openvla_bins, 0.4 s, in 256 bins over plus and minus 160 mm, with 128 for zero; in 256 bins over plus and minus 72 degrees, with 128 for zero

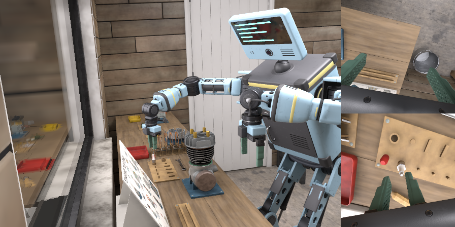R -98 180 1717, 5 97 24, 64 15 -75, 27. L 282 150 1089, 5 97 24, 19 22 -96, 110. Base. Camera 672, -6 -97 -23

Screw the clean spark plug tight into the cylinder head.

128 151 127 127 127 127 55 128 128 128 128 128 128 255 128 128 128
